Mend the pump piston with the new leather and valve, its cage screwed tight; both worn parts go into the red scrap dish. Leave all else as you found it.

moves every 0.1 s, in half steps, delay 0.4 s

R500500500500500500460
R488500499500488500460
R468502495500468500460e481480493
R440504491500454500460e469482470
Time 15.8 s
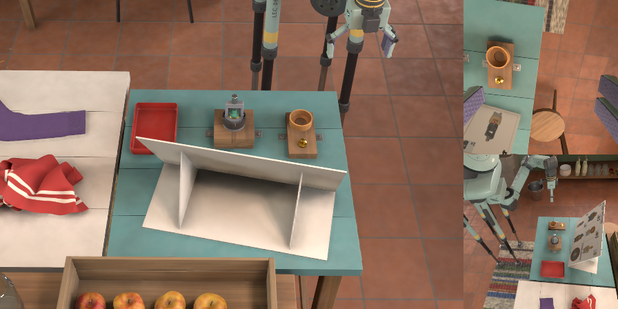C550 R576746531500600500599500512120e642720582

R420508489500450500460e458490444
R406508487500452500462e449504423
R402508486500452500500e442502425
R398508485499450502500e435508423
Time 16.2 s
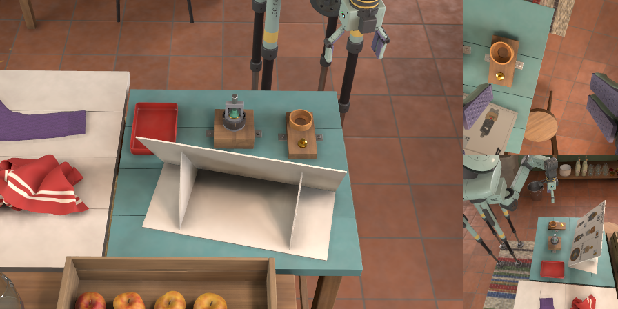C550 R567747530500600500593500536094e639717579

R399508488498450501500e432510426
R401510488499450502500e427514429
R402510486500450500500e422502444
R402512486499452502500e421504450
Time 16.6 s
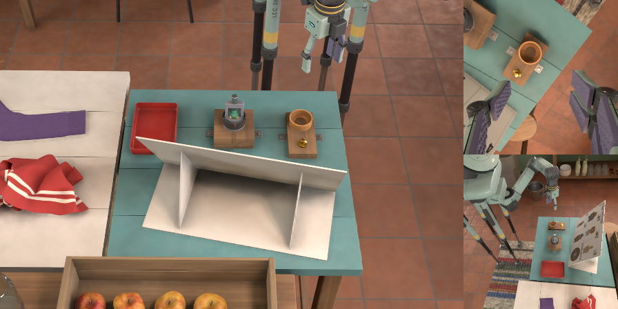C550 R546749527500600500575500566060e626717563

R402514486498452501500e418508451
R404522487498450501500e418520451
R408528486499450502500e423512463
R428532490499452502500e442504479
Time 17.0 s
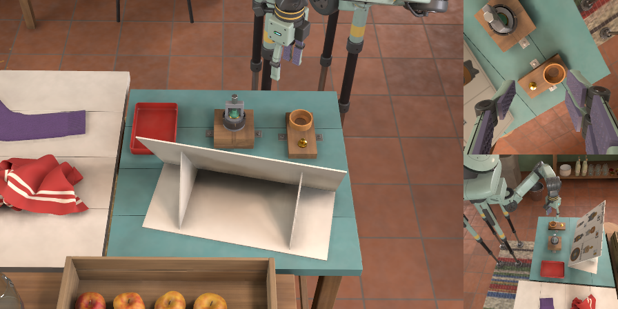C550 R528751525500600501550499586060e610718550

R454532493498452501500e466514482
R478526496498462501500e484524483
hold
hold
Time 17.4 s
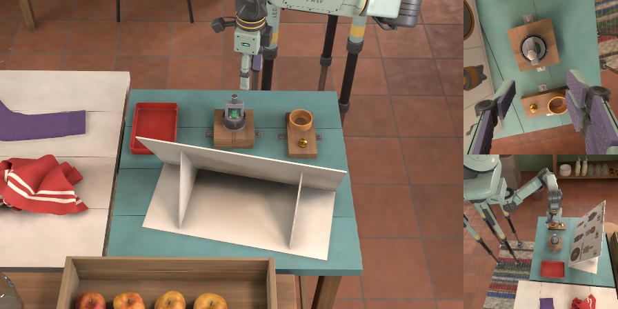C550 R509756522500600501516499599060e593720542

hold
R500504500500500500467
R497524497
R493544496500502500500
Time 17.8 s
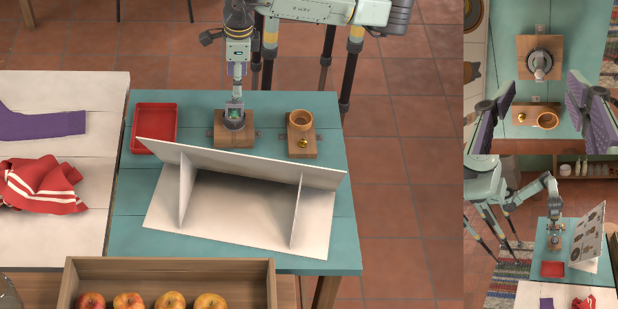C550 R506759522500600500500500600060e591723540

R494558498
R498562499
R500552500
R500536500
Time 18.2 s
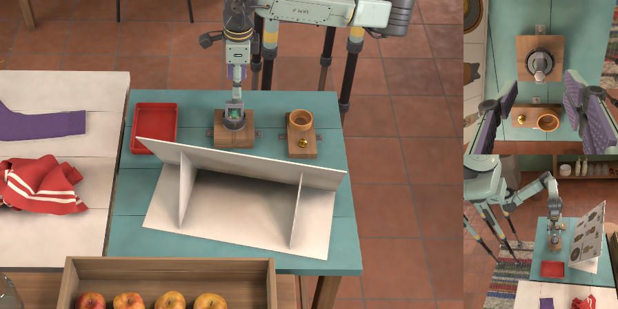C550 R506764521500600500500500600047e591725539

R500516500
hold
hold
R500500500502500501473
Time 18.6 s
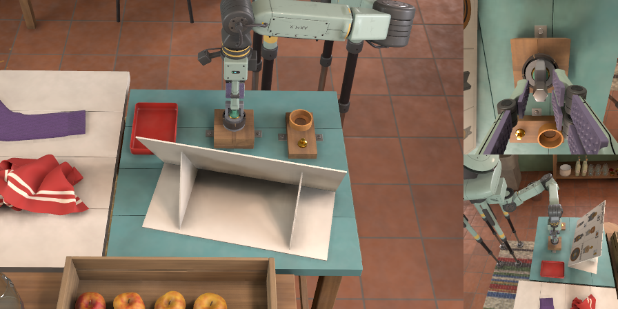C550 R505775521500600500501500600027e593730537

hold
R500500500500500500500
hold
hold
hold
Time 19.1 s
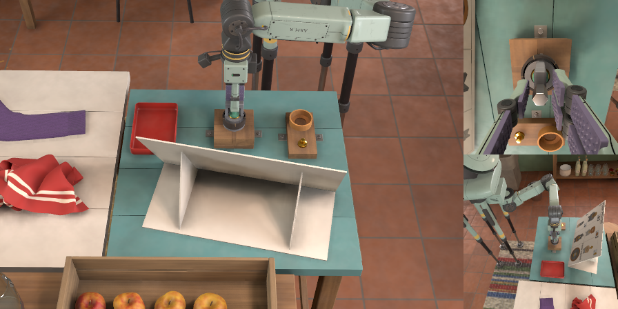C550 R505775521500600500501500600020e593730537

hold
hold
R500500500500498500500
R500500500500486500500
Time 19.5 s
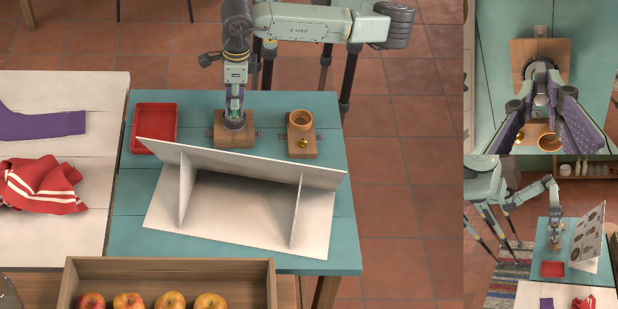C550 R505775521500600500500500600014e593730537

R500500500498472499500
R500498500498454499500
R500498500498438499500e502500501
R500500500498416499500e501504498
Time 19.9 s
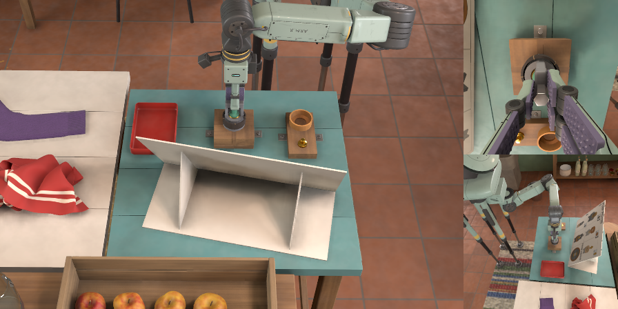C550 R505775521500600501497499600014e593730537

R500500500498396499500e501492504
R500500500500388500500e501494502
R501500498500388500500e499496502
R500498500501384498500e498500499
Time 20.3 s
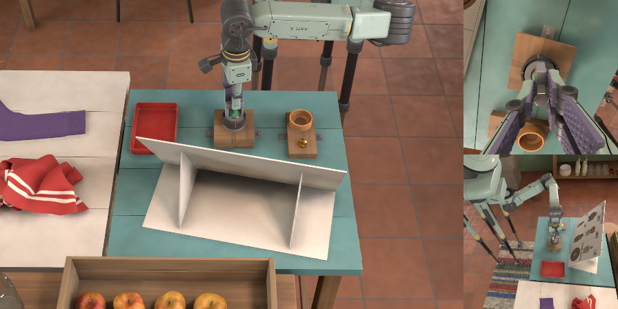C550 R505775521500600500454500589014e593729538

R500498500499384498500e498498501
R500498500499384498500e497504497
R502500501501386498500e498498499
R502500501501386498500e498500499
